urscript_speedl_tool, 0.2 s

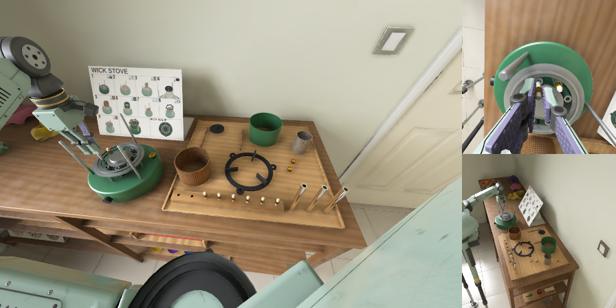R -425 344 361, 0 100 0, -7 0 100, 10. Base. Head -28 46. Camera 506, 0 72 69, 100 0 0

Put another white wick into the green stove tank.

speedl(in_tool([-0.001, 0.001, 0.007, 0.00, 0.00, 0.00]), a=5)
rq_move(242)
set_base([0.000, 0.000, 0.00])
set_head([0.00, 0.00])
